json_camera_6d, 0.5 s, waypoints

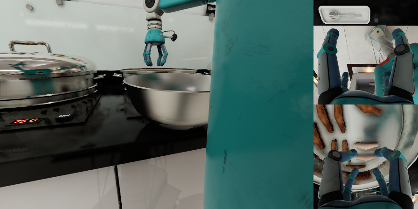R -8 -181 545, 0 95 31, -50 27 -83, 51, tips 0 -32 123, 33 0 123, 0 33 123, -33 0 123. L -295 -197 18, 0 95 31, 50 -27 82, 126, tips 0 73 123, 73 0 123, 0 -73 123, -73 0 123. Camera 992, 0 -95 -31
{"right": {"position": [-0.008, -0.181, 0.545], "rotation": [0.868, 0.154, -0.473, -0.497, 0.266, -0.826], "gripper": 0.051, "thumb": [0.000, -0.032, 0.123], "index": [0.033, 0.000, 0.123], "middle": [0.000, 0.033, 0.123], "ring": [-0.033, 0.000, 0.123]}, "left": {"position": [-0.295, -0.197, 0.018], "rotation": [-0.868, -0.153, 0.473, 0.497, -0.269, 0.825], "gripper": 0.126, "thumb": [0.000, 0.073, 0.123], "index": [0.073, 0.000, 0.123], "middle": [0.000, -0.073, 0.123], "ring": [-0.073, 0.000, 0.123]}}

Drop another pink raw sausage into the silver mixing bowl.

{"right": {"position": [-0.009, -0.100, 0.572], "rotation": [0.867, 0.135, -0.479, -0.498, 0.254, -0.829], "gripper": 0.051, "thumb": [0.000, -0.032, 0.123], "index": [0.032, 0.000, 0.123], "middle": [0.000, 0.033, 0.123], "ring": [-0.033, 0.000, 0.123]}, "left": {"position": [-0.295, -0.196, 0.017], "rotation": [-0.867, -0.153, 0.473, 0.498, -0.270, 0.825], "gripper": 0.126, "thumb": [0.000, 0.073, 0.123], "index": [0.073, 0.000, 0.123], "middle": [0.000, -0.073, 0.123], "ring": [-0.073, 0.000, 0.123]}}
